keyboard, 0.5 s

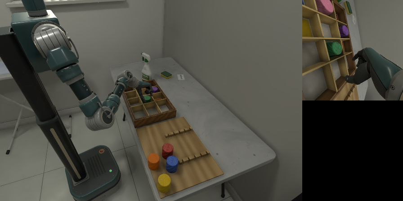R -24 670 860, 39 88 -27, 59 -2 81, 39, tips 15 10 125, 15 84 125, 6 43 74, -10 40 66, -21 39 59. Base. Camera 815, 0 63 78, 100 0 0

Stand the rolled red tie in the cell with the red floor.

> d35 r1 s114 k1 e7 x1
